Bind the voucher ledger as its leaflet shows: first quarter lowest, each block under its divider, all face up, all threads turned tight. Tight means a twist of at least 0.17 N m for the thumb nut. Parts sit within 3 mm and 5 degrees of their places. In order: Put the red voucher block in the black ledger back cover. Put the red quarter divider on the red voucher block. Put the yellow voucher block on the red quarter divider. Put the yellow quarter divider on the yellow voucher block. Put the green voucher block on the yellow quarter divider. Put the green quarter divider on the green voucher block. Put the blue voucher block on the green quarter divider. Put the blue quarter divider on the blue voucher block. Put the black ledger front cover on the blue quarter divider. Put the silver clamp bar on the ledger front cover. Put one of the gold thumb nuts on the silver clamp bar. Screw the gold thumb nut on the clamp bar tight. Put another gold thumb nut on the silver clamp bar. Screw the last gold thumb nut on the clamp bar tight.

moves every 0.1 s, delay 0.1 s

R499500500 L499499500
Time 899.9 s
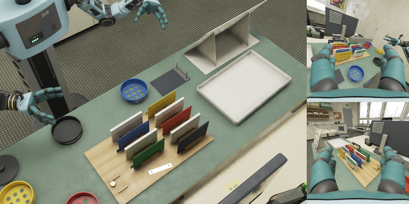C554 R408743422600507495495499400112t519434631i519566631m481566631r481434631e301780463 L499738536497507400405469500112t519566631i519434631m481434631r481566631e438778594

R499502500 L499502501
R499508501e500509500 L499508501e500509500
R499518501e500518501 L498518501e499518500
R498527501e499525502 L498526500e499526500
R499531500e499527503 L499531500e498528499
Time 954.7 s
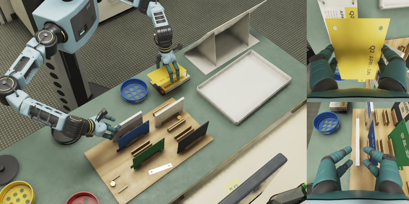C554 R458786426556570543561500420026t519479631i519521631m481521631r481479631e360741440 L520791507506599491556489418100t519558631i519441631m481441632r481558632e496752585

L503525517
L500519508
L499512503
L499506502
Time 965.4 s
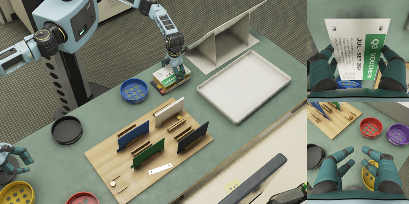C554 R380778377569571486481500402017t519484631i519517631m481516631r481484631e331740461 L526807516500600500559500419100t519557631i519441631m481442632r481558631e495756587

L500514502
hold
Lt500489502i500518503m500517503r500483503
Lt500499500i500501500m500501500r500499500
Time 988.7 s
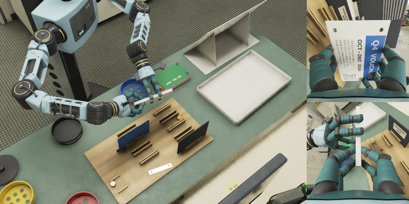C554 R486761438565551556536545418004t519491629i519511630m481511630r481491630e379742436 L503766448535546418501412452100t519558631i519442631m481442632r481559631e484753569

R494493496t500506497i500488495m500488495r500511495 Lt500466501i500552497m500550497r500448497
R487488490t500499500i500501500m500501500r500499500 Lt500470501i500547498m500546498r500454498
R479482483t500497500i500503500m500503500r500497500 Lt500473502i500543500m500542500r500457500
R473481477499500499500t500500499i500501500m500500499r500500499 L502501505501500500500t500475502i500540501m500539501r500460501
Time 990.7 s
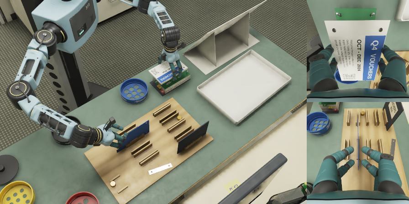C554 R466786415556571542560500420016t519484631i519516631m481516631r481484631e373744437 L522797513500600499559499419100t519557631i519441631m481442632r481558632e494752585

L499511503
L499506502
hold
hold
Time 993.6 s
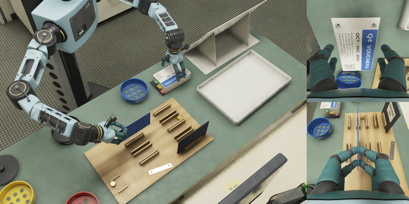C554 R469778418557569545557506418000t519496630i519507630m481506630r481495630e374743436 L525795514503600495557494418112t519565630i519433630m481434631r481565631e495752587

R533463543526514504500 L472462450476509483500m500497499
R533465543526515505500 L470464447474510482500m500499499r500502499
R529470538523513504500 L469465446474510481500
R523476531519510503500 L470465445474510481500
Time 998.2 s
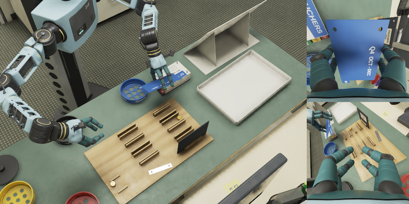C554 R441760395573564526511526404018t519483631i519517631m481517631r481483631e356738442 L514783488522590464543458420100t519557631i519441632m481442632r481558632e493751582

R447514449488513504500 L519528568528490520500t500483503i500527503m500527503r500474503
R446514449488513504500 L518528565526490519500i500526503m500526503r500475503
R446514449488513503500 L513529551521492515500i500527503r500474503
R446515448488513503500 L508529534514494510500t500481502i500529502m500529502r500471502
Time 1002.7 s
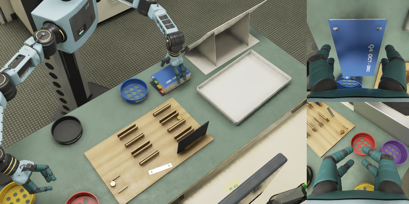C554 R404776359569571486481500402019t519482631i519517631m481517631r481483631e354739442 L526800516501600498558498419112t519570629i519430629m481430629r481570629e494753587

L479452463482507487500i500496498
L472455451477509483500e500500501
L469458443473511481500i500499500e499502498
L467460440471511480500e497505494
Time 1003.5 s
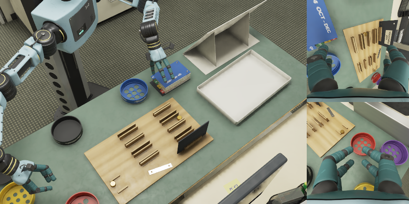C554 R404776359569571486481500402019t519482631i519517631m481517631r481483631e354739442 L509773481530579446529438427112t519573626i519426627m481426627r481574626e493753584

L470465444472510481500
L474471453476509484500
L482479467483507488500
L490488483490504493500
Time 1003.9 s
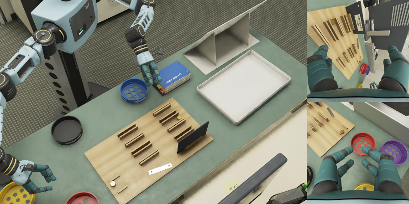C554 R404776359569571486481500402019t519482631i519517631m481517631r481483631e354739442 L498760461536550421505414449112t519573626i519426627m481426627r481574626e490754578

L495495494
L499499500
hold
hold
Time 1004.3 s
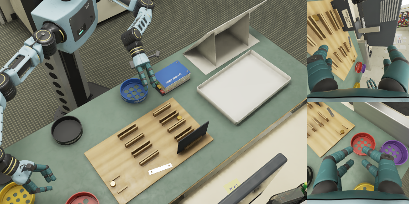C554 R404776359569571486481500402019t519482631i519517631m481517631r481483631e354739442 L497759459536545418502412452112t519573626i519426627m481426627r481574626e490754577

hold
hold
B499499505
B498497515
B496495528
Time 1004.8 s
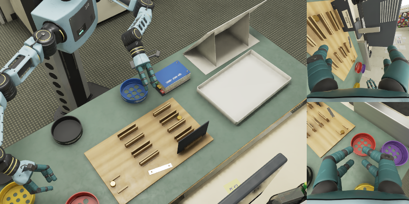C554 R409776359570571488483500401019t519482631i519517631m481517631r481483631e355739441 L500759462538545419503412452112t519573626i519426627m481426627r481574626e489754579

B494493539
B492491548
B491489557
B490487565
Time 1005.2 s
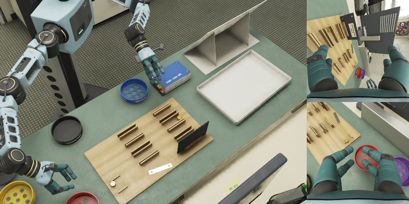C554 R430776361570571497496500400019t519482631i519517631m481517631r481483631e368739436 L508759474548545425509412453112t519573626i519426627m481426627r481574626e482754590

B489486572
B489485577
B489484581
B488484583
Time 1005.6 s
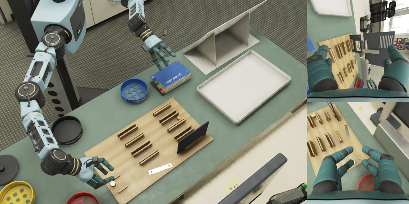C554 R468776370569571512518500402019t519482631i519517631m481517631r481483631e390739430 L518759497563545437519412456112t519573626i519426627m481426627r481574626e468754605

B488484582
B488484580
B488485577
B489486573
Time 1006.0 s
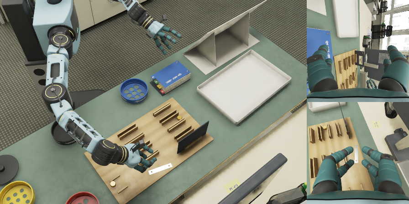C554 R504776389565571528540500408019t519482631i519517631m481517631r481483631e415739429 L523759524576545453529412462112t519573626i519426627m481426627r481574626e450754617

B490487566
B492489558
B493491548
B494493538
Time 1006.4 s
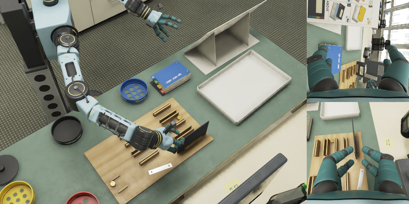C554 R529776410558571540556500417019t519482631i519517631m481517631r481483631e433739432 L523759547583545468536412468112t519573626i519426627m481426627r481574626e435755624

B495494528
B498497517
hold
hold
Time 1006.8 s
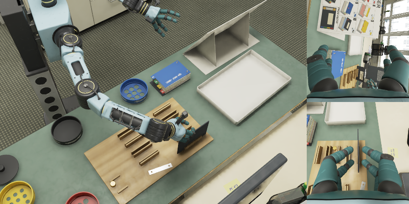C554 R535776415557571542560500420019t519482631i519517631m481517631r481483631e439739434 L523759551585545472537412469112t519573626i519426627m481426627r481574626e430755625

hold
hold
hold
hold
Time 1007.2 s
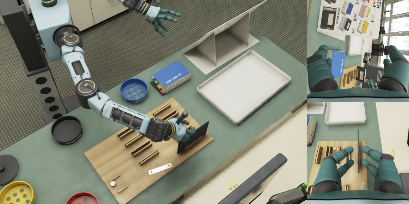C554 R534776415557571542560500420019t519482631i519517631m481517631r481483631e438739434 L523759551584545472537412469112t519573626i519426627m481426627r481574626e430754625

hold
R497507500
R496516498
R494528496
R493534495
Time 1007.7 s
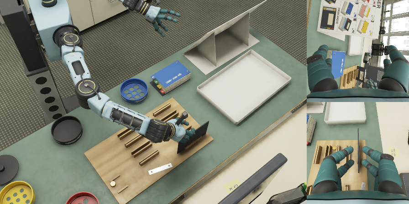C554 R534780414557571542560500420019t519482631i519517631m481517631r481483631e438739433 L523759551584545472537412469112t519573626i519426627m481426627r481574626e430754625

R494535496
R495531498500499500500t500505500i500495500m500496500r500505500
R497524500
R498517500t500505500i500495500m500496500
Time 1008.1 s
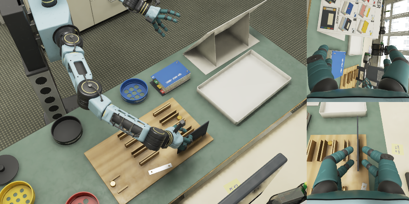C554 R533791413557571543560500420014t519485631i519515631m481516631r481485631e440741434 L523759551584545472537412469112t519573626i519426627m481426627r481574626e430754625

R498510500t500505500i500495500m500496500r500505500
Rt500505500i500495500m500496500r500505500
Rt500505500i500495500m500496500
Rt500505500i500495500m500495500r500505500
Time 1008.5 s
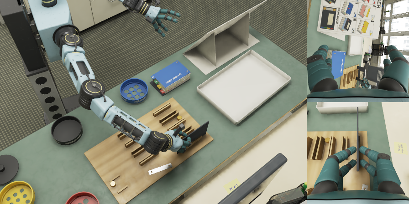C554 R533795413556571543560500420003t519491631i519510631m481511631r481490631e441741434 L523759551584545472537412469112t519573626i519426627m481426627r481574626e430754625

Rt500500499i500499500r500505500
R499497502t500502500i500497499m500499500r500501500
R499491502t500512494i500481490m500484491r500516491
R499481502t500523487i500467478m500469480r500531479
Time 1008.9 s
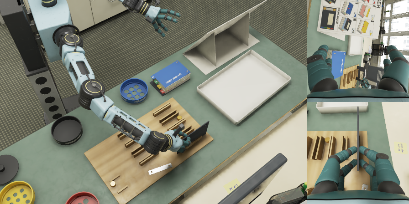C554 R533795413556571543560500420001t519492632i519509632m481509631r481492632e440741434 L523759551584545472537412469112t519573626i519426627m481426627r481574626e430754625

R498463502t500528480i500459466m500461468r500538468
R498449507501500500500t500527481i500460467m500462470r500537469
R497450527503497501500r500537470
R497461550505493503500t500526482
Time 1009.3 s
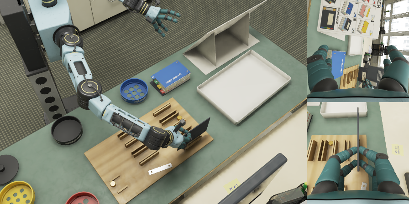C554 R533783414556571543560501420000t519494630i519508631m481507630r481494630e437739433 L523759551584545472537412469112t519573626i519426627m481426627r481574626e430754625

R497474568507490504500
R496481576509489505500
R496485579509489506500
R496486579510488506500
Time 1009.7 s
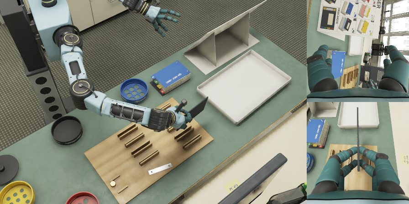C554 R532774436548570553568509427000t519494630i519508631m481507630r481494630e433737432 L523759551584545472537412469112t519573626i519426627m481426627r481574626e430754625

R496487580510488506500
R496487580510488506500
R496488580509489506500
R496488580509489505500
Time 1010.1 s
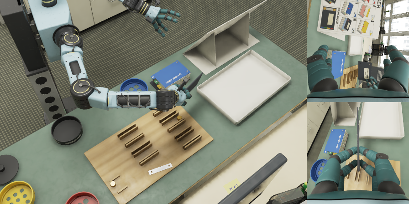C554 R532769466533566567576523439000t519494630i519508631m481507630r481494630e436737433 L523759551584545472537412469112t519573626i519426627m481426627r481574626e430754625

R496487580510489505500
R496487580510488505500
R496487581510488506500
R496488581509488506500
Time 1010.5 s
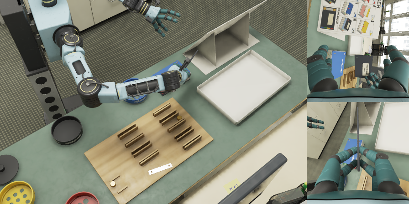C554 R531765490522562576581532451000t519494630i519508631m481507630r481494630e445739437 L523759551584545472537412469112t519573626i519426627m481426627r481574626e430754625

R496488580509489506500
R496488578509489505500e536506526
R496489568508491505500e533505526
R497491555507493504500e527502523
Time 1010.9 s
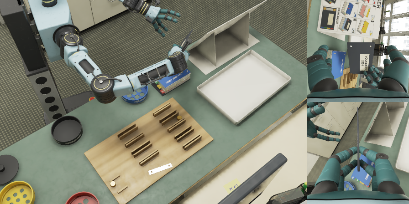C554 R530761519506554584584542467000t519494630i519508631m481507630r481494630e457742444 L523759551584545472537412469112t519573626i519426627m481426627r481574626e430754625

R497494534
hold
R498498505501499500500
Rt500525483
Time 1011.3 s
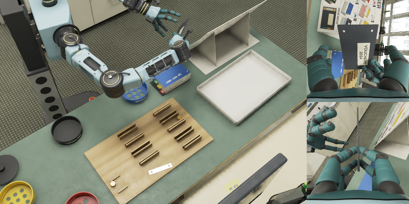C554 R530760528502551586584545471000t519494630i519508631m481507630r481494630e460742448 L523759551584545472537412469112t519573626i519426627m481426627r481574626e430754625

hold
hold
B500500498
B502502490
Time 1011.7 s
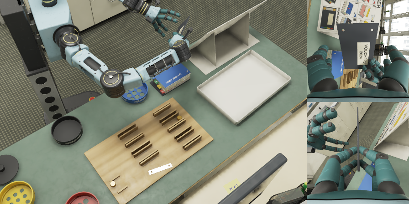C554 R530760528501551586584545472000t519494630i519507631m481507630r481494630e460742448 L523759551584545472537412469112t519573626i519426627m481426627r481574626e430754625

B504504479
B505506467
B507507457
R498499500 B509509447
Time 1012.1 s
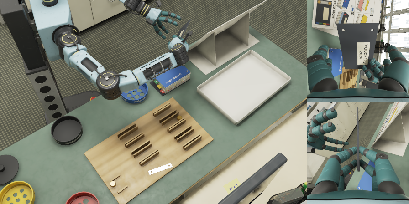C554 R529760517509551586582545464000t519494630i519507631m481507630r481494630e453742444 L524759541582545464534412466112t519573626i519426627m481426627r481574626e438754622

B510510439
B511512432
B513513426
B514513421
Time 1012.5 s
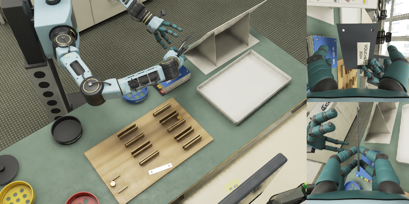C554 R525760497523551583575545452000t519494630i519507631m481507630r481494630e435742436 L523759521575545452528412461112t519573626i519426627m481426627r481574626e454754615

B514513418
B514514417
B513514418
B513513421
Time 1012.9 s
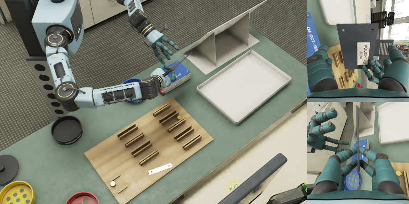C554 R513760469542551575561545435000t519494630i519507631m481507630r481494630e410742432 L517759494561546435518412455112t519573626i519426627m481426627r481574626e472754601

B513512425
B512512430
B511511437
B509509445
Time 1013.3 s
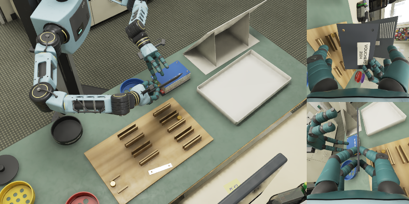C554 R497760448557551565546545424000t519494630i519507631m481507630r481494630e390742433 L506759471546546424508412452112t519573626i519426627m481426627r481574626e484754586

Rt500525484i500460466m500462469 B507507455
B505506465
B504504476
B502502487
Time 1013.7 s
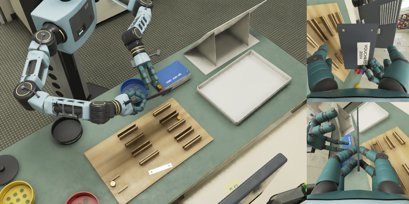C554 R485760438564551557536545419000t519494630i519507631m481507630r481494630e379742435 L497759459536546419502412452112t519573626i519426627m481426627r481574626e489754577

hold
hold
L499500501
L500503494
